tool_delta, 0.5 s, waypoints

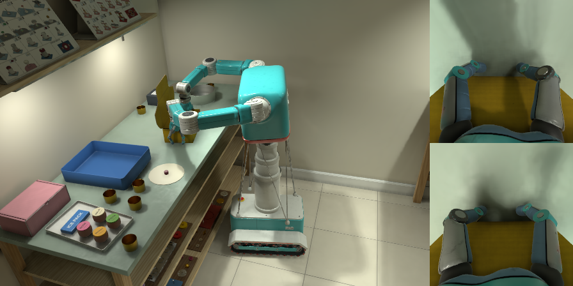R -253 1067 2046, 1 100 1, 58 1 -81, 67, tips 0 -41 123, 41 0 123, 0 40 123, -41 0 123. L -290 1068 1812, 0 100 0, -80 0 -60, 66, tips 0 41 123, 41 0 122, 0 -39 123, -39 0 123. Base. Camera 1084, -4 52 85, 100 8 0

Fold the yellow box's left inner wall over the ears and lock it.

R503499493498500498501t500500500i499500500m500500500r500500500 L502502493500500500502t500500500i501500500m500498500r498500500 B500500500
